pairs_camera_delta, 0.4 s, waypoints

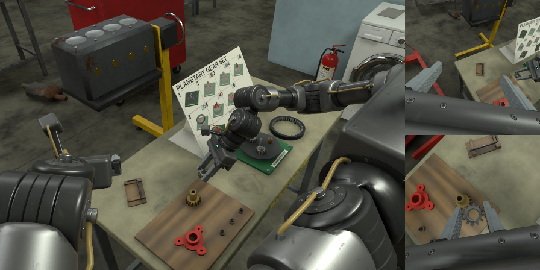R 3 117 978, -56 72 41, -26 -62 74, 39. L -226 55 584, -25 -8 97, 97 -8 24, 110. Base. Camera 821, 1 -77 -64

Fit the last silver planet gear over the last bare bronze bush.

R: position x=+122 y=-75 z=+82 rotation rx=-0.5 ry=+9.7 rz=+7.7 grip=-10 | L: position x=+1 y=+0 z=+0 rotation rx=+0.0 ry=-0.1 rz=+0.0 | base forward=+0 left=+0 turn_left=+0.0
